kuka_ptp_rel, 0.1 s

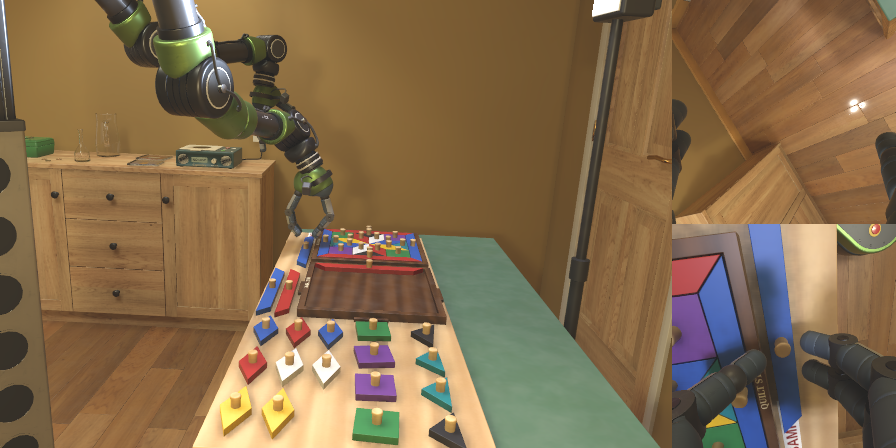R joints -20 13 67 -34 -70 -101, 537 -103 69, -7 8 -99, -64 76 11, 24, tips 0 -21 146, 12 20 146, -12 20 147. L joints 0 37 62 0 -110 0, 727 221 256, 48 0 -88, -88 0 -48, 126, tips 0 75 145, 12 -74 147, -12 -74 147. Torso joints 831. Base. Camera -350 -1049 427, 70 67 -25, 70 -71 4

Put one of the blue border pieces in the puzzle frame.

R: PTP_REL {A1 0.03, A2 0.46, A3 -2.12, A4 -0.33, A5 1.39, A6 0.95}
R: GRIP(18.2)
R: SET_thumb({thumb_x 0.0, thumb_y 5.2, thumb_z 0.0})
R: SET_index({index_x 0.0, index_y -4.2, index_z 0.0})
R: SET_middle({middle_x 0.0, middle_y -6.1, middle_z -1.0})
